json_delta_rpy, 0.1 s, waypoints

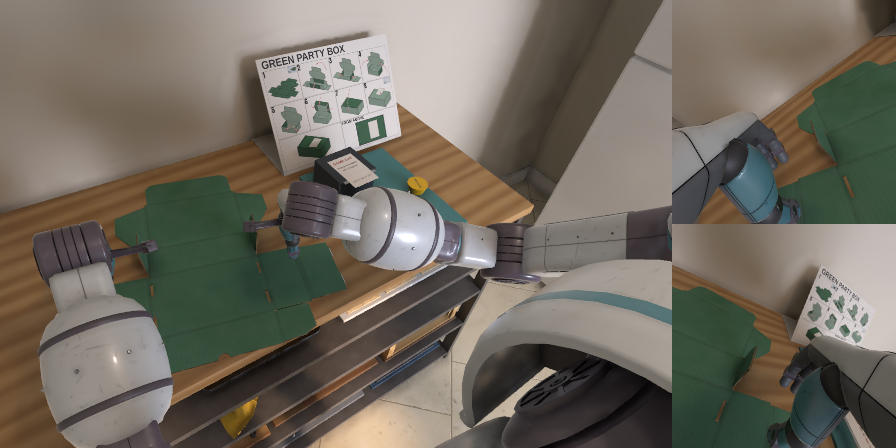R 624 69 936, 7 -6 -100, 88 -46 10, 56, tips 21 20 153, 30 96 155, 6 96 154. L 720 433 935, 10 3 -99, -99 3 -10, 55, tips 21 -20 153, 30 -96 154, 6 -96 154. Base. Camera 64 425 1650, 54 -46 -71, -57 -82 9

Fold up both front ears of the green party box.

{"right": {"position": {"x": -49.1, "y": -1.0, "z": -3.8}, "rotation": {"roll": -0.9, "pitch": -0.8, "yaw": -5.6}, "thumb": {"thumb_x": -0.3, "thumb_y": 0.2, "thumb_z": 0.1}, "index": {"index_x": 0.0, "index_y": 0.2, "index_z": 0.0}, "middle": {"middle_x": 0.0, "middle_y": -0.7, "middle_z": 0.2}}, "left": {"position": {"x": -41.0, "y": 25.2, "z": -3.3}, "rotation": {"roll": 0.0, "pitch": -0.9, "yaw": 5.2}, "grip": 0.46, "thumb": {"thumb_x": 0.2, "thumb_y": -0.1, "thumb_z": 0.0}, "index": {"index_x": 0.0, "index_y": 0.1, "index_z": -0.7}, "middle": {"middle_x": 0.0, "middle_y": -0.2, "middle_z": 0.1}}, "base": {"forward": -0.3, "left": 0.0, "turn_left": 0.0}}
